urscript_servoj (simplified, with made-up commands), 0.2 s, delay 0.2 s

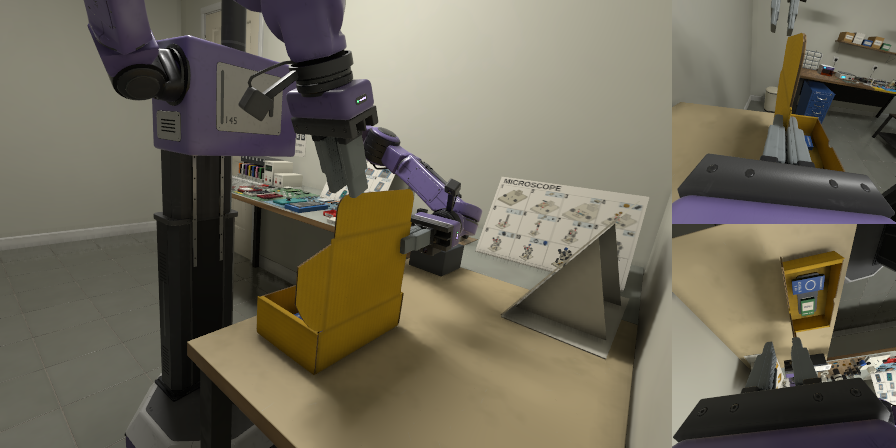R joints 132 29 25 79 5 -69 -62, 593 -211 1048, 4 43 -90, -100 9 0, 25. L joints 67 15 87 39 16 -85 94, 592 -19 927, -15 -98 -14, -99 16 0, 7. Torso joints 783. Base. Camera 857 -580 1106, -58 78 -25, 78 62 9
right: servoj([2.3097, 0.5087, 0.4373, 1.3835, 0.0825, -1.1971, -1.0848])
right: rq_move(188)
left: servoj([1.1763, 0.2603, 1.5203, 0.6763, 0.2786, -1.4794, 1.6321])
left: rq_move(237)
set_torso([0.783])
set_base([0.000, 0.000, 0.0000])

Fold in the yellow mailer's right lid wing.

right: servoj([2.0514, 0.6957, 0.5137, 1.2703, 0.1446, -1.1668, -1.3640])
right: rq_move(255)
left: rq_move(254)
set_base([0.000, 0.000, 0.0001])
